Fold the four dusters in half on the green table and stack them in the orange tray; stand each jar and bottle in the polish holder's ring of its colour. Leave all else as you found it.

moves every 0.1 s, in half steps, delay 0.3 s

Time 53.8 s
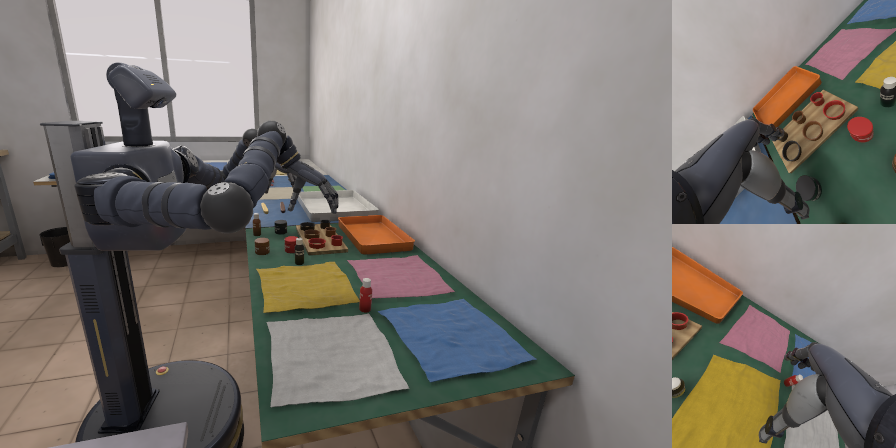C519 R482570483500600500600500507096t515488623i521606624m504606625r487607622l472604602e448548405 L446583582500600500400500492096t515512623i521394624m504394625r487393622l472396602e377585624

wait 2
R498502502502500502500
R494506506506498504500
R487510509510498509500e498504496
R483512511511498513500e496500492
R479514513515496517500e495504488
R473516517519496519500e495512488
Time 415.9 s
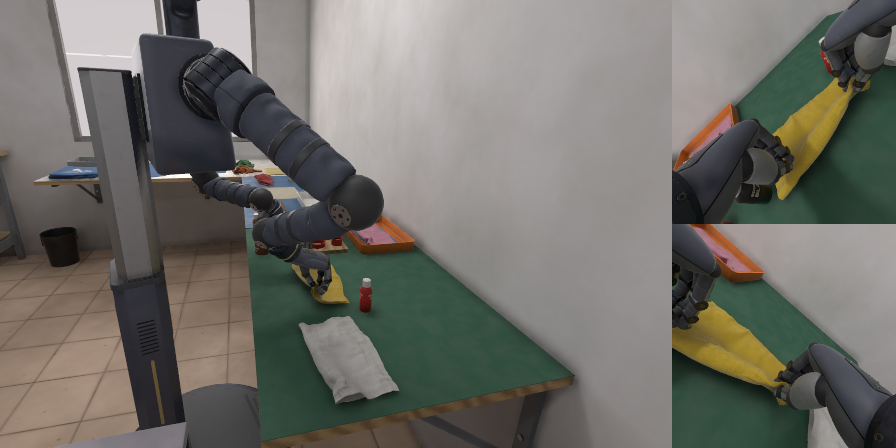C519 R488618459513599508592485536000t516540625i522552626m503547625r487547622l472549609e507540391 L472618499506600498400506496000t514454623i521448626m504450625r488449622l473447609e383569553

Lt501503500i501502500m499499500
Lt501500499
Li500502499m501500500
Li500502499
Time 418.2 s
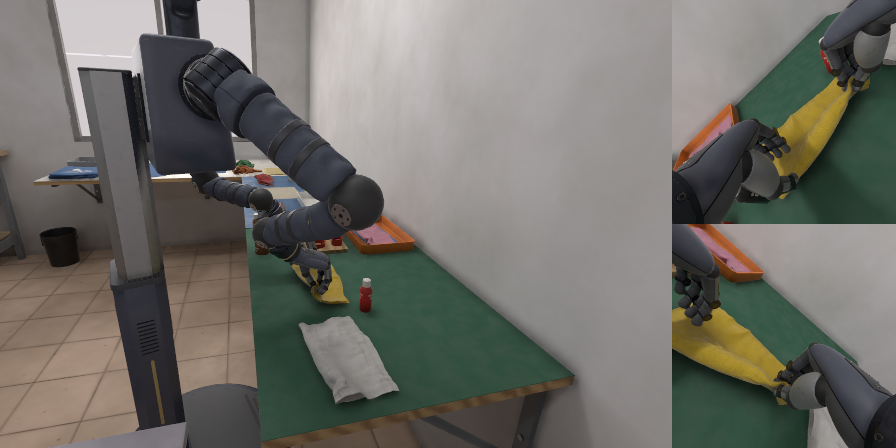C519 R488618459513599508592485536000t516540625i522552626m503546625r487547622l472549609e507540391 L471618499506600497400506496032t515477625i521431625m503430625r487430622l473427609e383569553

L500516500
L500518500
L500518500
L500518500
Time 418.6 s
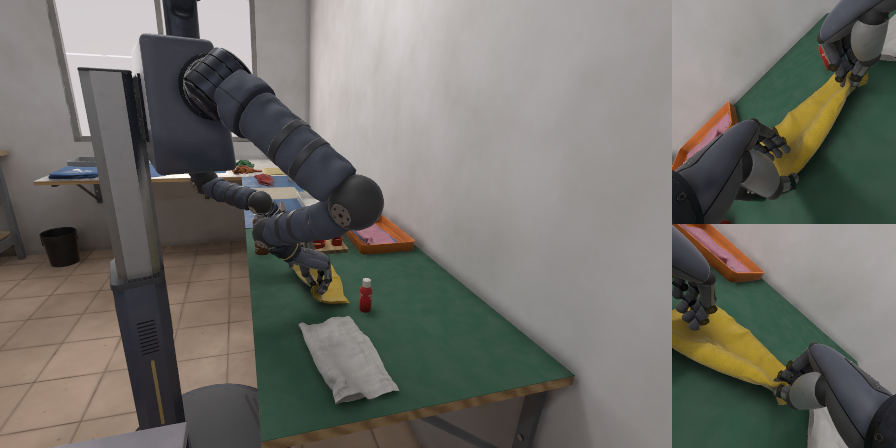C519 R488618459513599508592485536000t516540625i522552626m503546625r487547622l472549609e507540391 L471621499506600498400506496032t515477625i521431625m503430625r487430622l473427609e382569553

L500518500
L500514500e503498502
hold
L500502500
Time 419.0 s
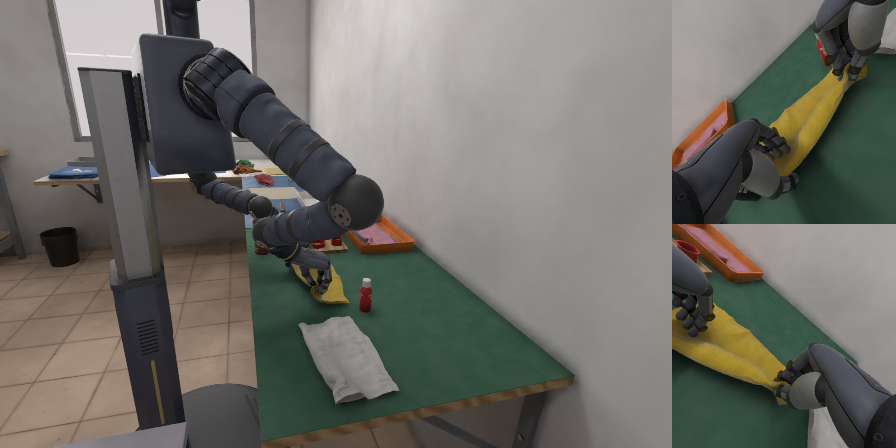C519 R488618459513599508592485536000t516540625i522552626m503546625r487547622l472549609e507540391 L471625499506600498400506496032t515477625i521431625m503430625r487430622l473427609e382570552

hold
hold
Lt500494500i500505500m501505500r500506500l500505500
hold
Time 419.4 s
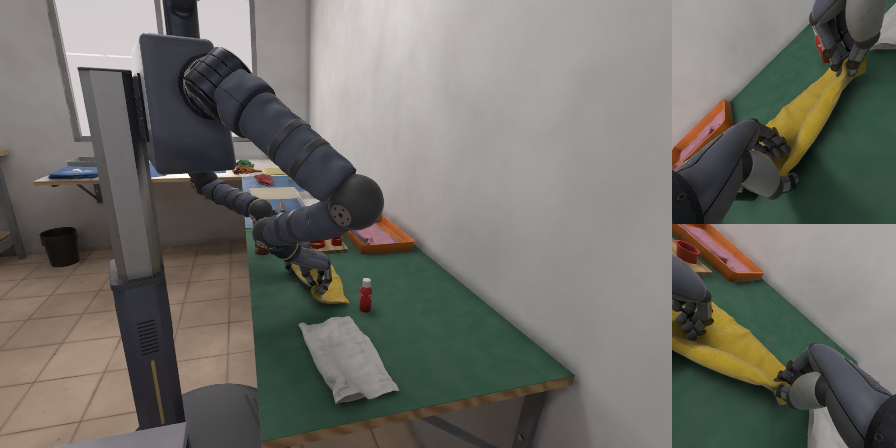C519 R488618459513599508592485536000t516540625i522552626m503546625r487547622l472549609e507540391 L471626499506600498400506496031t515476625i521431625m503430625r487430622l473428609e382569552

Lt500494500i500506500m500506500r500506500l500505500
Lt500494500i500506500m500506500r500506500l500505500
Lt500494500i500506500m500505500r500506500l500505500
Lt500493500i500506500m500506500r500506500l500505500
Lt500493499i500506500m500506500r500506499l500505500
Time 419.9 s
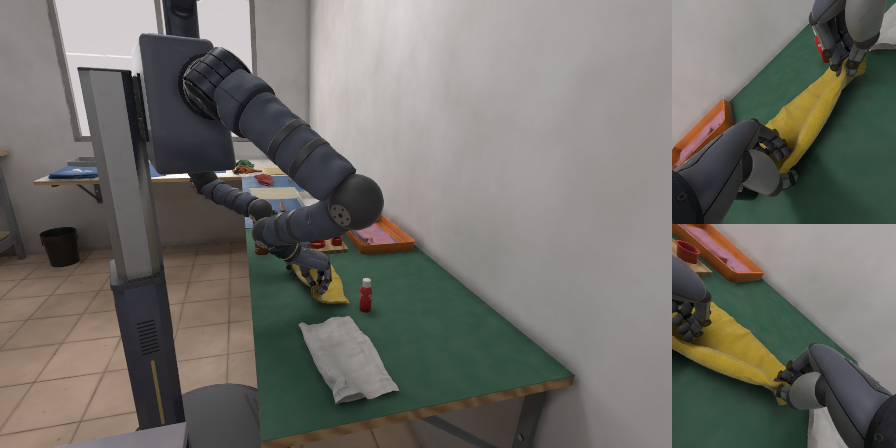C519 R488618459513599508592485536000t516540625i522552626m503546625r487547622l472549609e507540391 L471626499506600497400506496020t515472625i521437626m504436626r487437622l472433609e382569552

Lt500492499i500506500m500506500r500506499l500505500
Lt500493499i500506499m500506499r500506500l500505500
Li500507499m500506499r500505500l500505500
R500500500 Lt499495500i500507499m500506500r500505500l500505500
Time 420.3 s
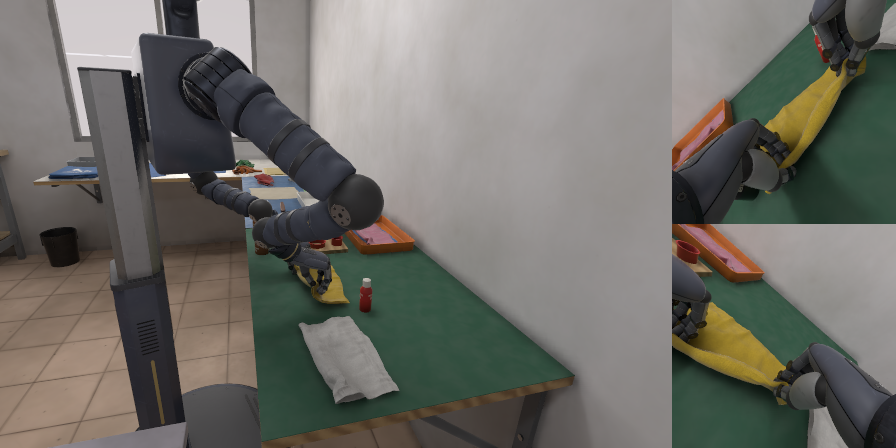C519 R488618459513599508592485536000t516540625i522552626m503546625r487547622l472549609e507540391 L471627499506600498400506496006t515464625i521444626m504443626r487444621l472440609e382569552

Lt499494500m500505500r500505500l500505500
Lt499492499i499506498m500506499l500505500
Lt501483494i498510496m500505497l501505500
Lt503466484i497519492m501510495
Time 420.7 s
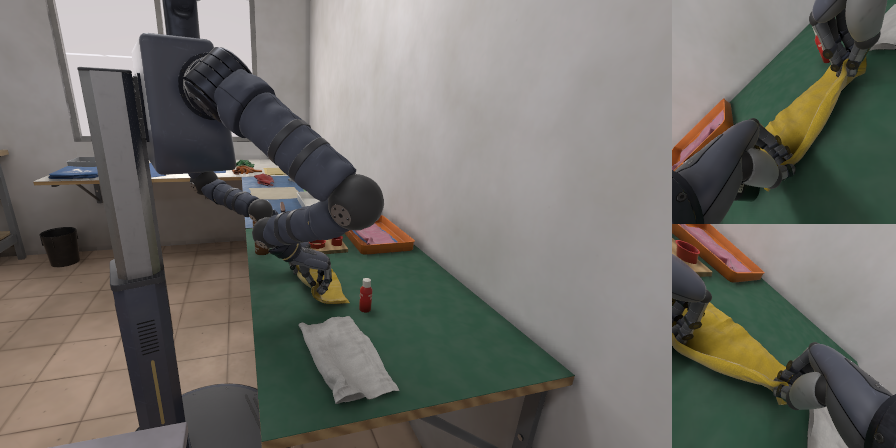C519 R488618459513599508592485536000t516540625i522552626m503546625r487547622l472549609e507540391 L471626499506600497400506496000t516463626i522448626m504448627r487451622l472446609e382569552

Lt506453471i497527486m502514492
Lt507453471i497528485l500501500
hold
Lt507454471i496528485
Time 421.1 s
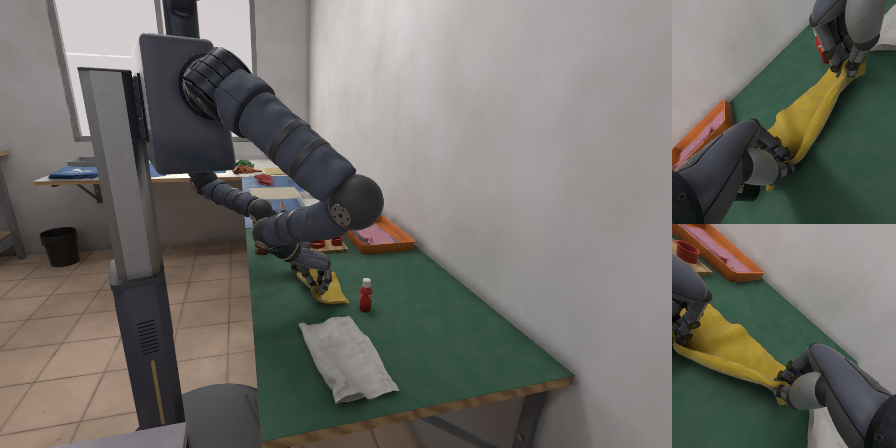C519 R488618459513599508592485536000t516540625i522552626m503546625r487547622l472549609e507540391 L471626499506600497400506496000t515460625i522448626m503450626r487453622l473451609e382569552

hold
hold
hold
hold
L500498504
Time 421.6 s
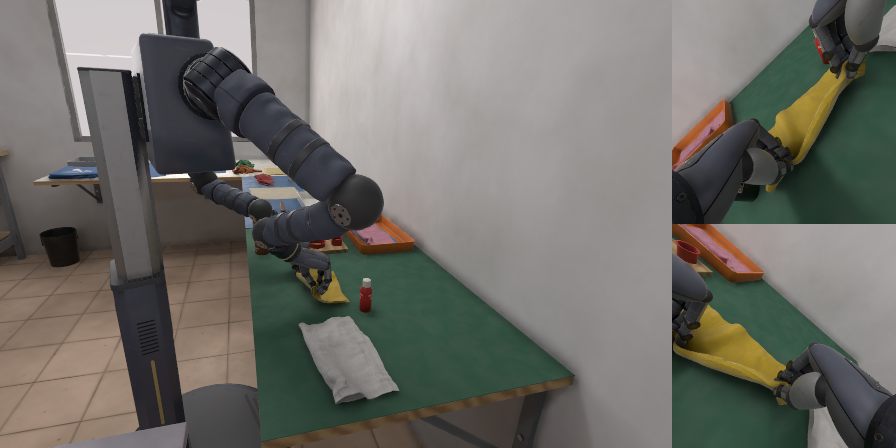C519 R488618459513599508592485536000t516540625i522553626m503546625r487547622l472549609e507540391 L471626498506600497400506496000t515458625i522448626m502451625r487453622l472451609e382569552

R502496501 L502490504
R503494499 L504484505
R503494499 L505478503
R503494499 L505476503t507456472
R503492499 L506476501
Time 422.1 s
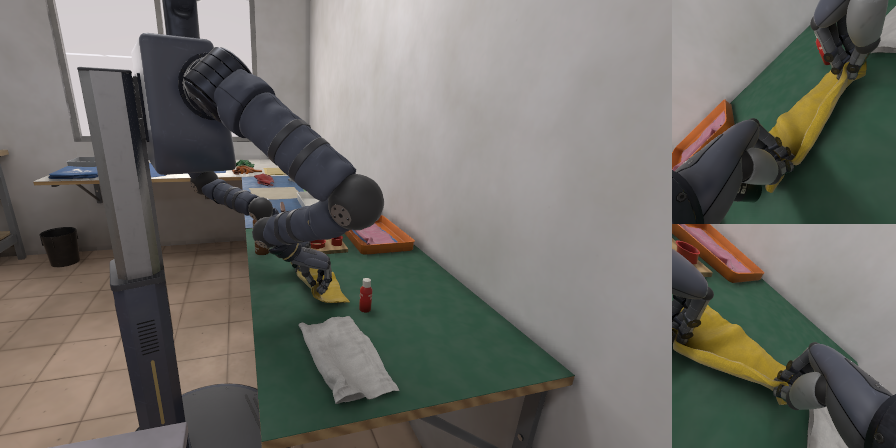C519 R488617459513599508592485536000t516540625i522553626m503546625r487547622l472549609e507539391 L471624499506600497400506496000t515457624i523448626m502451625r487453622l472451609e383569552

R502492501 L506476501
R502494501 L506476501
R502496501 L506480501
R500496500 L504484500
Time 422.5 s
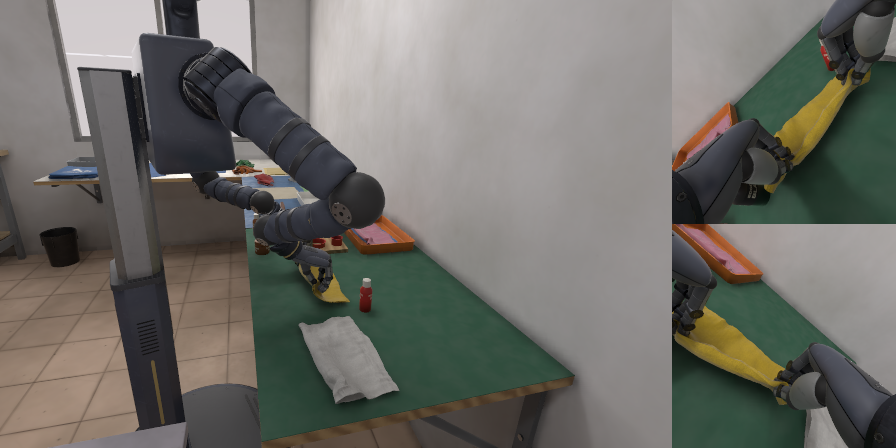C519 R489616459513599508592485536000t516540625i522552626m503546625r487547622l472549609e507539390 L473618499506600497400506496000t514457624i523448626m502451625r487453622l472451609e384569553

R500496500 L503490499
hold
hold
hold
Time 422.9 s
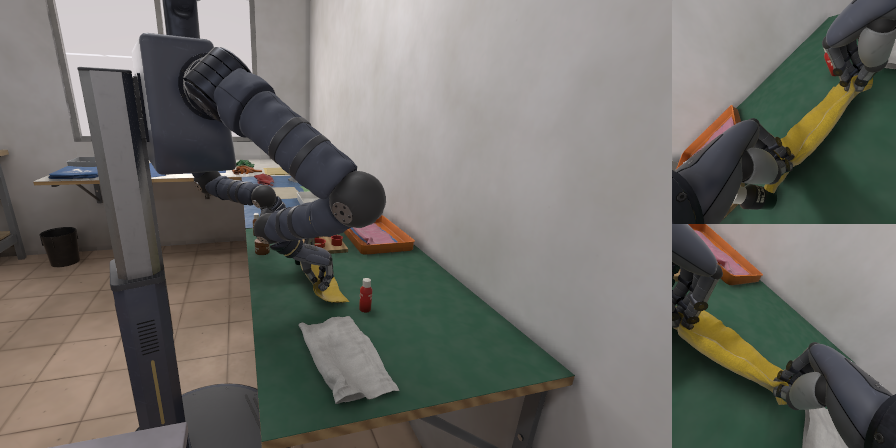C519 R489615459513599508592485536000t516540625i522552626m503546625r487547622l472549609e507538390 L474615500506600498400506496000t514457624i523448626m502450625r487453622l472451609e385569554

R503488499 L504488500
R507476500501500503500 L508476502499498497500
R511468502500500504500 L511468504500496496500
R511464504500500504500e513474494 L513464505502496497500e516498505
R514462504498500503500 L518460506502498497500
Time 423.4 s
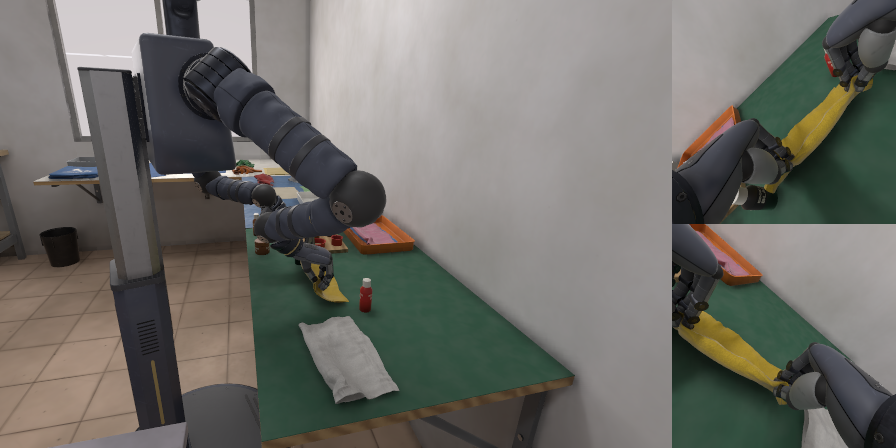C519 R489613459513599508592485536000t516540625i522552626m503546625r487547622l472549609e508536389 L474613500506600497400506496000t514457624i523448626m502450625r487453622l472451609e386568554

R516460505498500503500 L519460507502498497500
R518456506500500504500 L521458508
R520452505 L523454509
R525450505499502502500 L527450509
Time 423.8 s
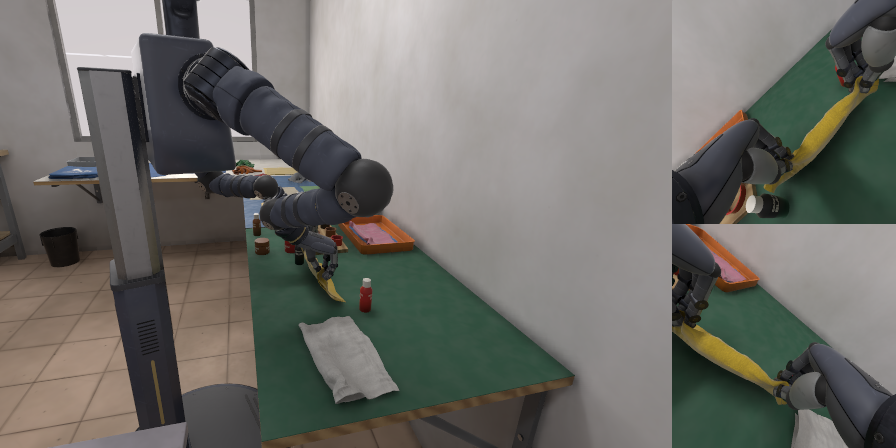C519 R492605460509599507592488537000t516540625i522553626m503546625r487547622l472549609e510531387 L478605501509600499401509493000t514456624i523448626m502450625r487453622l472451609e390568554

R527448509e513464494 L529448510
R530448513e514464496 L532448512499500502500
R531450514500502500500e511466497 L536450514
R533458515499502502500 L537456517
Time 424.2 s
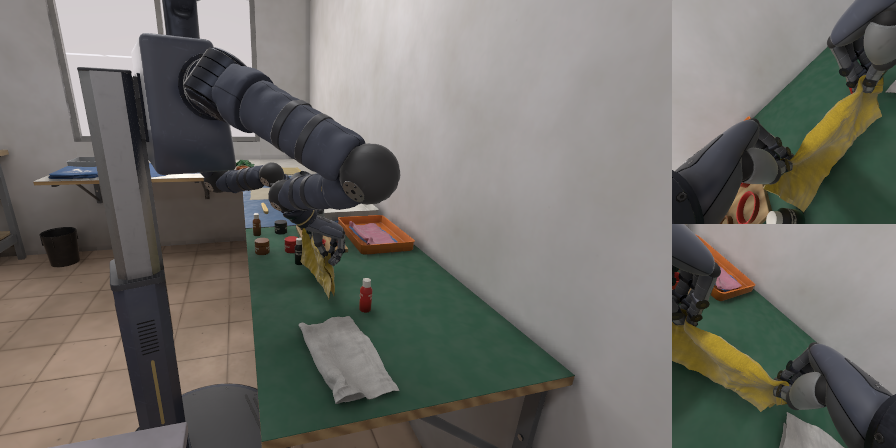C519 R498593461507599507593491536000t516540625i522553626m503546625r487547622l472549609e512523384 L484593503510599499401510493000t514456624i523448626m502450625r487453622l472451609e397567555

R532466517 L535464519499500502500
R532472521 L536470521
R534476525499500502500 L535474527e531482514
R533480531 L535480532499498502500e527482518
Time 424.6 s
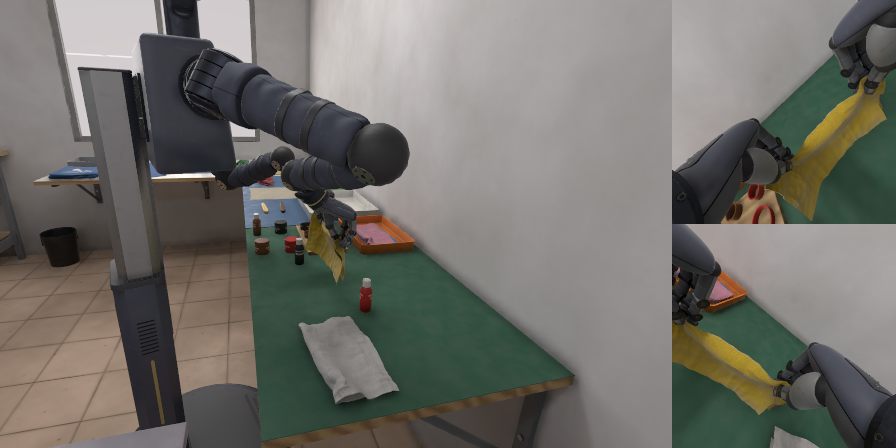C519 R505583465506600507593492535000t516540625i522553626m503546625r487547622l472549609e515517383 L492584506509600498401508493000t514456624i523448626m502450626r487453622l472451609e406564556

R533482535 L534482536
R532484540500498500500 L532484540499498502500
R531486542499498502500 L531486542
R530488541499498502500e516490532 L531488542500498500500
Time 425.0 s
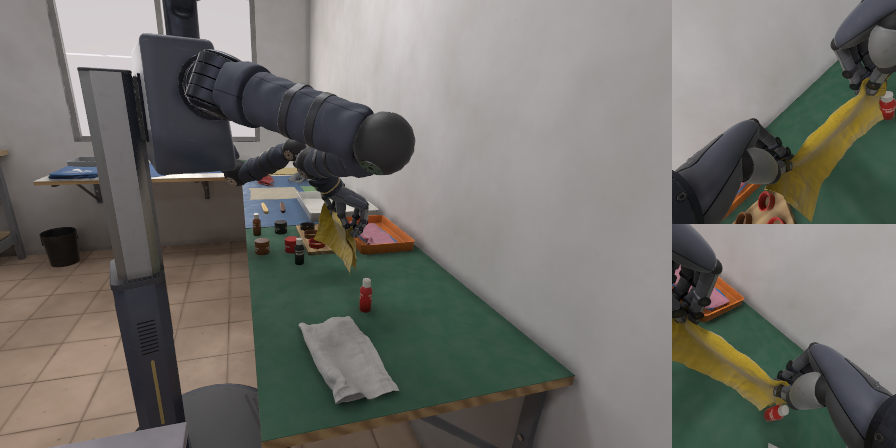C519 R512579471505600506593493535000t516540625i522553626m503546625r487547622l472549609e517514387 L500579513507600498401507492000t514456624i523448626m502450626r487453622l472451609e412560559

R527490541e516490532 L530490543500498500500
R525494540500498500500e513494533 L526494543499498502500
R523496539 L523496539
R522498534501498503500 L521498535500498500500
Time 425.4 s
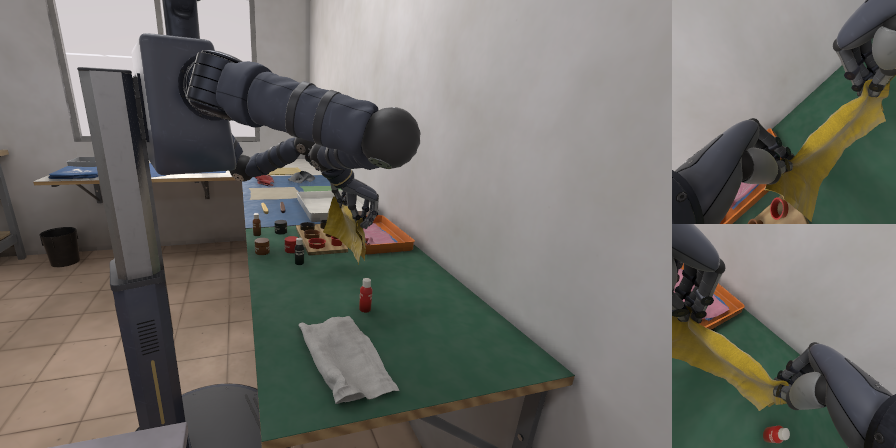C519 R518576479504600505593494536000t516540625i522553626m503546625r487547622l472549609e521512394 L506576521507600497401507491000t514456624i523448626m502450626r487453622l472451609e415557563

R518498529 L519498530
R510498518 L511498516
hold
hold
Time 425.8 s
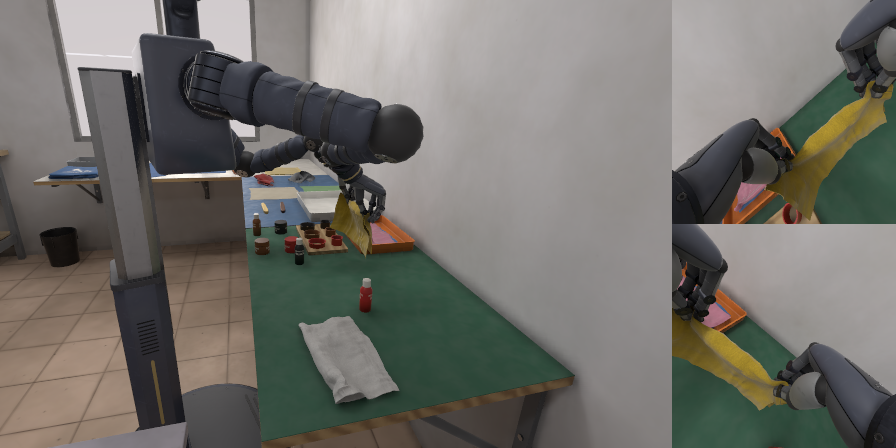C519 R523576487503600505593495538000t516540625i522553626m503546625r487547622l472549609e522512400 L511576530506600497401506489000t514456624i523448626m502450626r487453622l472451609e417554565

L498500499
hold
hold
hold
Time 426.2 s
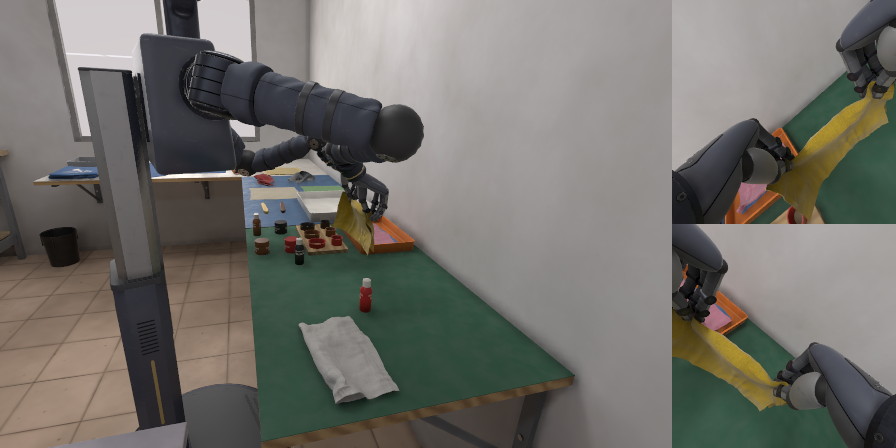C519 R524576489503600506592495538000t516540625i522553626m503546625r487547622l472549609e523512401 L512575531506600497401506489000t514456624i523448626m502450626r487453622l472451609e417554565

hold
hold
L500498500
R500498500e501502498 Le507502504
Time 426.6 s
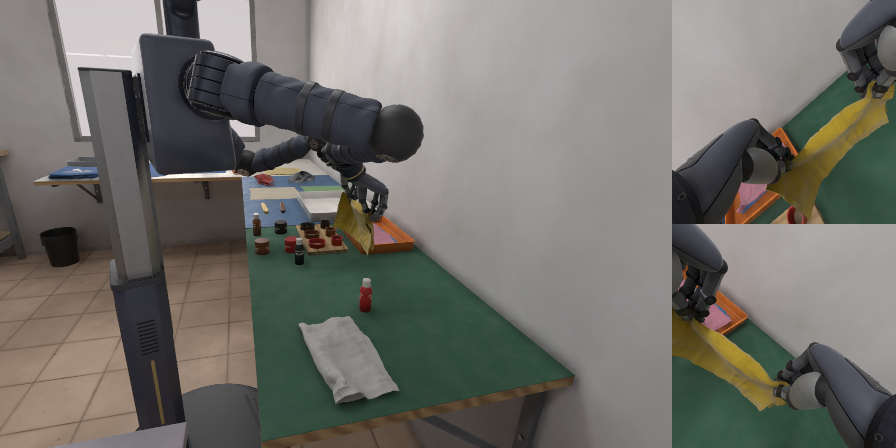C519 R524576489503600506592495538000t516540625i522553626m503546625r487547622l472549609e523512401 L512576531506600497401506489000t514456624i523448626m502450626r487453622l472451609e417554565

Re503504499 Le509508505
Re501506498 Le508512502
Re501508498 Le508512502
Re501512498 L498498499e510514503
Re502514497 Le512516503
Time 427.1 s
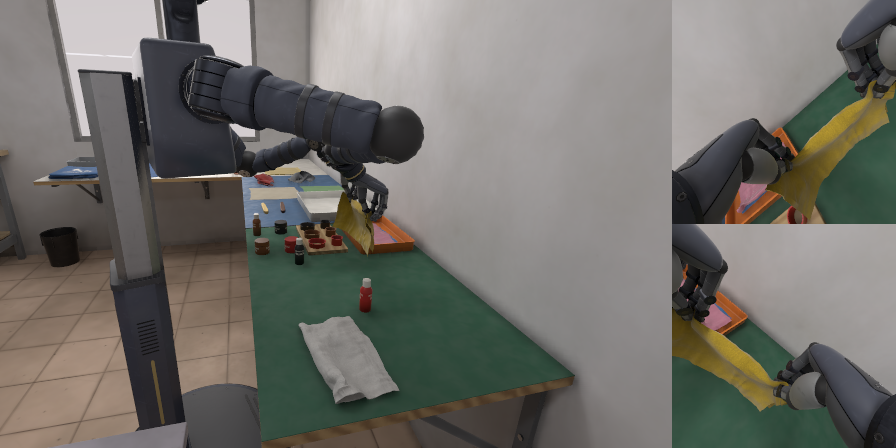C519 R524576489503600506593495538000t516540625i522553626m503546625r487547622l472549609e523513400 L512575531506600497401506489000t514456624i523448626m502450626r487453622l472451609e418556566

Re502514497 Le512518503
Re502516497 Le514520504
Re502518497 Le515522502
Re502518497 Le517522503
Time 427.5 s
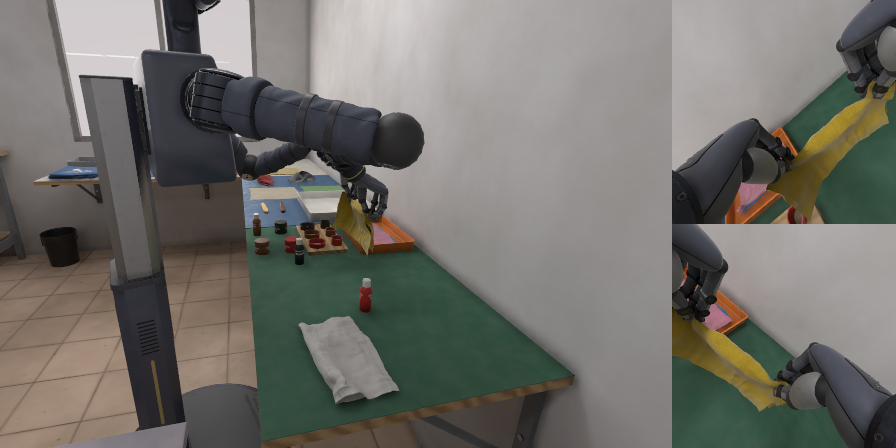C519 R524575489503600506592495538000t516540625i522553626m503546625r487547622l472549609e523516400 L512575531506600497401506489000t514456624i523448626m502450626r487453622l472451609e420559567

Re501518498 Le519522504
R500498500e501520498 Le520522505
Re501522498 L499498502e521522503
Re501522498 Le521522503
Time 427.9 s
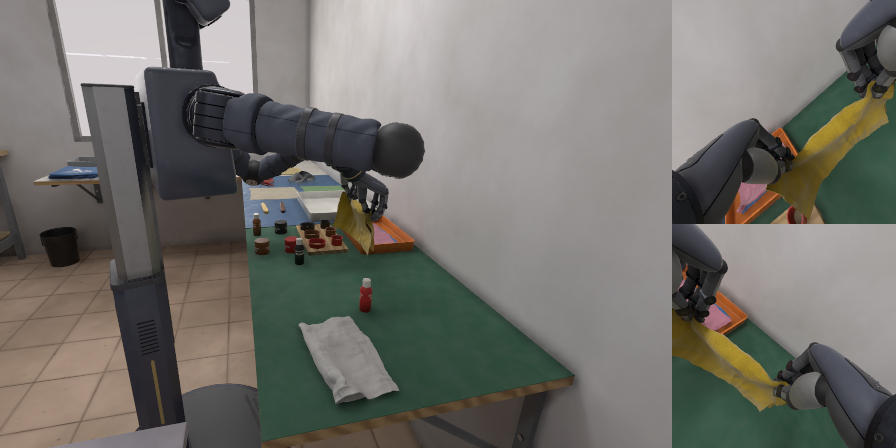C519 R524576489503600506592495538000t516540625i522553626m503546625r487547622l472549609e524520399 L512575531506600497401506489000t514456624i523448626m502450626r487453622l472451609e423564567

Re501522498 Le521524501
Re501522498 Le522522502
Re500522500 L500500500501500503500e522520502
Re500522500 Le521518501
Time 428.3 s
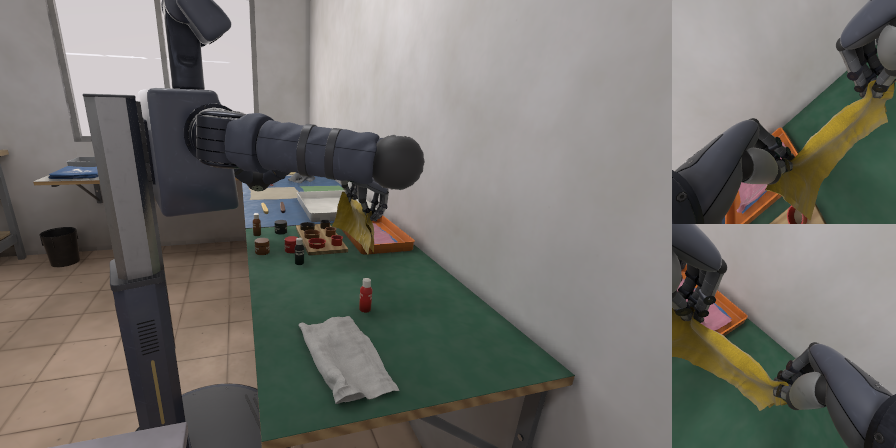C519 R524575489503600506592495538000t516540625i522553626m503546625r487547622l472549609e524525399 L512575531506600497401506489000t514456624i523448626m502450626r487453622l472451609e427570568

Re500518500 L500500500500500500500e517518503
Re500520500 Le517520503
Re500522500 Le518520501
Re500522500 Le518518501
